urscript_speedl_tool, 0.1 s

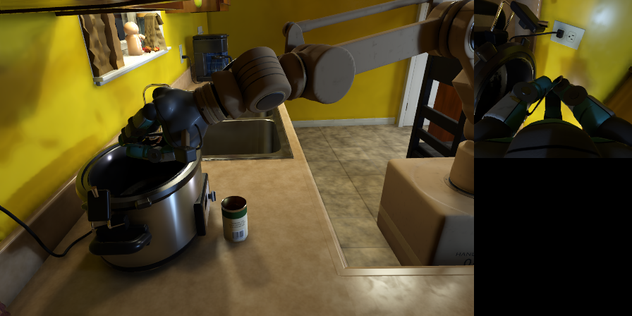R -171 173 441, -93 37 -4, -37 -89 27, 0, tips 0 -13 120, 8 5 119, -8 5 119. Camera 446, -2 43 90, 100 5 0

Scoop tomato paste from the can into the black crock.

speedl(in_tool([0.013, -0.014, -0.043, -0.21, -0.21, 0.17]), a=5)
rq_move(255)
set_thumb([0.000, 0.000, 0.000])
set_index([0.000, 0.000, 0.000])
set_middle([0.000, 0.000, 0.000])
